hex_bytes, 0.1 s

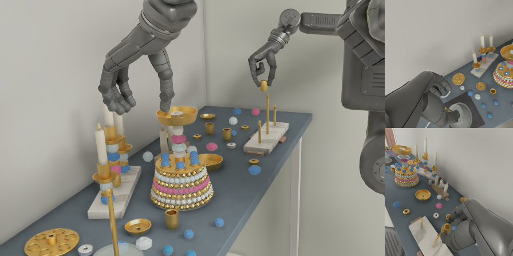R 209 329 1404, 2 93 -37, -100 0 -7, 10, tips 15 29 124, 15 62 126, 7 45 63, -10 42 56, -22 42 51. L -82 181 678, 8 98 18, 91 1 -41, 47, tips 15 -16 124, 21 -78 126, 4 -78 125, -12 -78 122, -27 -80 109. Base. Camera 518, -2 32 95, 100 5 0

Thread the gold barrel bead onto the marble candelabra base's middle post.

800800800800800800FFF80080080080080080080080080080080080080080080080080080080080080080E800800800800800800800800800800800800800800800800800800
